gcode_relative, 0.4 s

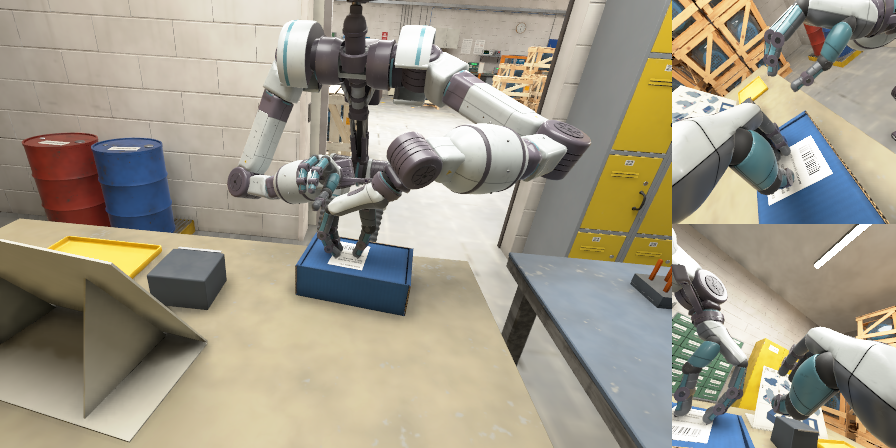R 551 29 176, 92 0 -40, 39 -21 90, 34, tips 22 30 154, 30 85 155, 5 85 155. L 637 142 99, 1 0 -100, -5 100 0, 23, tips 20 -34 153, 30 -77 155, 6 -78 155. Base. Camera 1319 291 498, -87 -23 -44, -28 96 6

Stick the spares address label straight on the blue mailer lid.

T1 G91 G1 X-1.2 Y-22.7 Z9.0 A0.0 B0.0 C0.0 S34.6
T2 G91 G1 X-21.8 Y-1.6 Z-1.0 A0.0 B0.0 C0.0 S21.6
T2 M100 (thumb) 1.2 -2.6 -0.2
